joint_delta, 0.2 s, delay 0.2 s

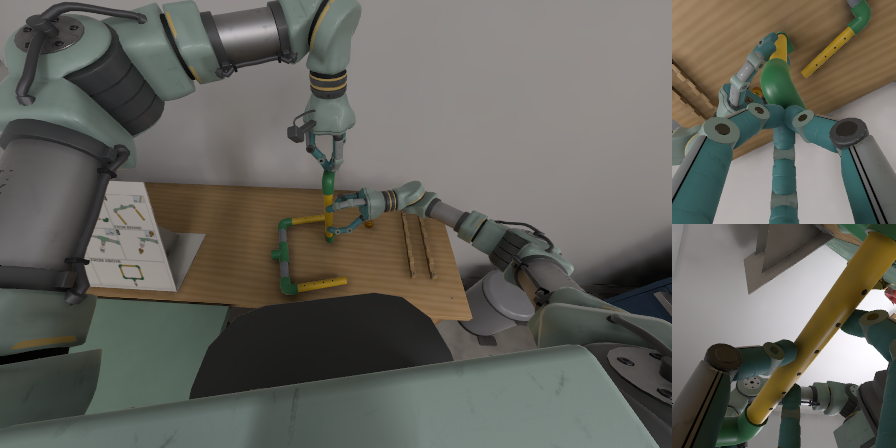R joints 47 37 -63 79 -47 68 -27, 496 -40 139, -7 100 -2, -100 -7 1, 56, tips 0 3 140, 43 31 147, -41 33 146. L joints 106 4 -91 79 -112 114 114, 499 -46 291, 1 0 -100, 22 98 0, 0, tips 0 8 147, 7 -3 147, -5 -3 147. Torso joints 377. Base. Head -7 53. Camera 98 -10 604, 60 -7 -80, -12 -99 0

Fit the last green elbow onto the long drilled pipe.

R498492498479498514486485t500523479i494477497m506477498 L453501486514479466525511t500482490i479510486m520512485 B500500500 E500500
